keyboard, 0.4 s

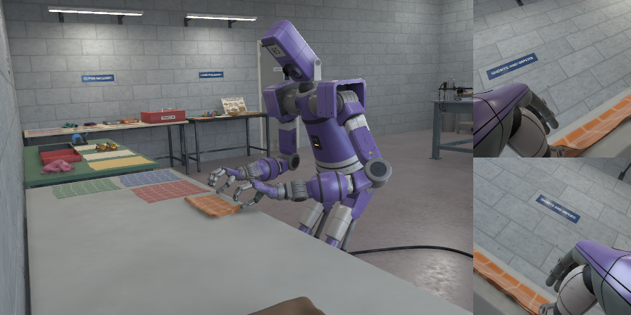R -107 419 1598, -62 57 -54, -43 -82 -37, 26, tips 15 26 125, 21 67 125, 4 67 125, -13 67 121. L -8 418 1378, -82 57 -7, 57 82 11, 26, tips 15 -27 125, 21 -67 125, 4 -67 125, -13 -68 122. Base. Camera 1257, -1 18 98, 100 5 0

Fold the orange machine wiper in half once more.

R> d23 r19 w13 i4 q3 l4 z6 thumb 0 -2 0 index 0 1 0 middle 0 3 0 ring 0 3 0 L> d35 r19 w3 i1 q2 l5 z6 thumb 0 2 0 index 0 -1 0 middle 0 -3 0 ring 0 -1 0
